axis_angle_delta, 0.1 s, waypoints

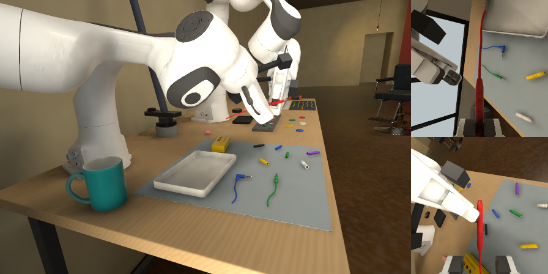R 486 -170 196, 13 84 -52, 54 -50 -68, 32. L 507 -100 178, 7 -84 -53, -24 50 -83, 8. Camera 685 -758 270, -52 81 -28, 85 52 -6

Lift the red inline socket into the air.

right position: 0.0 0.3 -0.1
left position: 0.0 0.0 -0.1; rotation: 0.51 0.63 0.58 0.8; gripper: 0.0
